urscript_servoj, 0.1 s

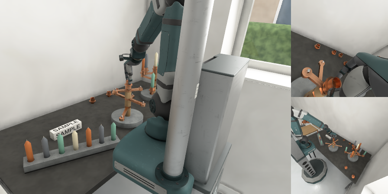R joints 35 -8 136 15 0, 399 -223 999, 0 0 -100, 81 -58 0, 18, tips 16 24 125, 15 69 125, 7 45 70. Torso joints 570. Base. Camera -203 561 1342, 49 -78 -40, -83 -55 7
servoj([0.6193, -0.1413, 2.3706, 0.2697, -0.0013])
rq_move(208)
set_thumb([0.016, 0.024, 0.125])
set_index([0.015, 0.069, 0.125])
set_middle([0.007, 0.045, 0.070])
set_torso([0.570])
set_base([0.000, 0.000, 0.0000])

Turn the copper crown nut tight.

servoj([0.6207, -0.1407, 2.3706, 0.2694, -0.0018])
rq_move(215)
set_thumb([0.002, 0.027, 0.125])
set_index([0.028, 0.066, 0.125])
set_middle([0.007, 0.045, 0.069])
set_base([0.000, 0.000, -0.0003])
